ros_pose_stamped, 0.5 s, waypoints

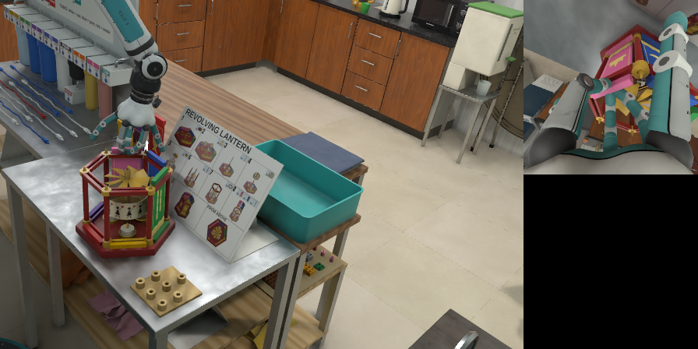R 509 -129 1013, -18 12 -98, -56 -83 0, 7, tips 0 -12 146, 99 -32 140, 6 9 145, -7 9 145, -89 -29 145. Base. Camera -258 -1159 1715, 70 51 -50, 65 -75 14
pose: {position: {x: 0.5087, y: -0.1294, z: 1.0133}, orientation: {x: -0.950, y: 0.292, z: 0.106, w: 0.033}}
gripper: {position: 0.0074}
thumb: {thumb_x: 0.0000, thumb_y: -0.0124, thumb_z: 0.1456}
index: {index_x: 0.0994, index_y: -0.0322, index_z: 0.1404}
middle: {middle_x: 0.0065, middle_y: 0.0091, middle_z: 0.1454}
ring: {ring_x: -0.0070, ring_y: 0.0091, ring_z: 0.1453}
little: {little_x: -0.0888, little_y: -0.0290, little_z: 0.1449}
base: {forward: 0.0000, left: 0.0000, turn_left: 0.000}

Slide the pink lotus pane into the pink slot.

pose: {position: {x: 0.5085, y: -0.1292, z: 1.0128}, orientation: {x: -0.950, y: 0.292, z: 0.106, w: 0.033}}
gripper: {position: 0.0192}
thumb: {thumb_x: 0.0000, thumb_y: -0.0190, thumb_z: 0.1452}
index: {index_x: 0.1014, index_y: -0.0332, index_z: 0.1394}
middle: {middle_x: 0.0116, middle_y: 0.0154, middle_z: 0.1453}
ring: {ring_x: -0.0112, ring_y: 0.0149, ring_z: 0.1450}
little: {little_x: -0.0918, little_y: -0.0300, little_z: 0.1439}
